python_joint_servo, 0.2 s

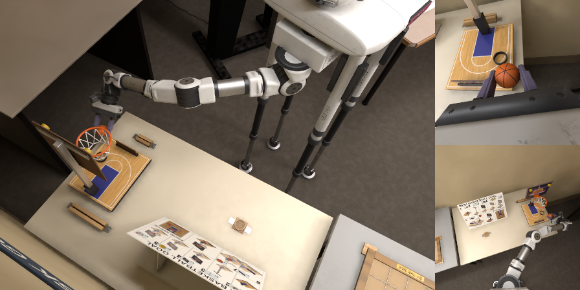R joints 28 91 115 52 123 88 -112, 814 -444 85, 70 35 -63, 45 -89 0, 46. Torso joints 658. Base. Camera 996 384 1220, -37 -35 -86, -72 70 2
arm.servo_j([0.482, 1.589, 2.004, 0.904, 2.141, 1.539, -1.961])
arm.gripper.move(0.046)
torso.move(0.658)
base.move(0.000, 0.000, 0.000)

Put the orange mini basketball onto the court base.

arm.servo_j([0.408, 1.585, 2.016, 0.920, 2.160, 1.474, -1.938])
arm.gripper.move(0.036)
